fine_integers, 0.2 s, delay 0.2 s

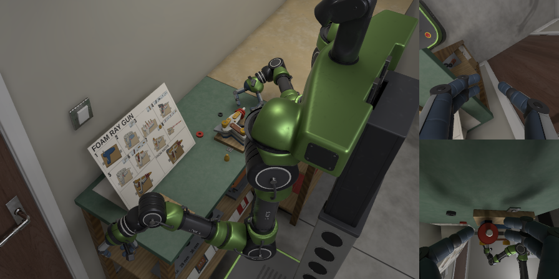R 447 -420 41, -7 79 -61, -99 -15 -8, 45, tips 0 -32 130, 12 30 130, -12 31 131. L 420 458 137, 23 11 -97, 55 80 22, 30, tips 0 24 146, 12 -24 146, -12 -23 146. Base. Camera -106 829 1281, 34 -59 -73, -85 -53 3
44706,-42006,4114,-18206,15032,8238,4539,0,-3206,12951,1152,3014,13015,-1151,3071,13102,41995,45791,13670,8890,28037,2641,3036,0,2422,14568,1151,-2358,14640,-1152,-2291,14649,0,0,0

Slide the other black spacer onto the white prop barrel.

45377,-41892,5851,-19328,15300,7479,3291,0,-2206,12951,1151,2614,13115,-1152,2571,13102,42000,45788,13661,8887,28036,2619,3050,0,2415,14572,1151,-2450,14689,-1151,-2275,14609,-7,14,2
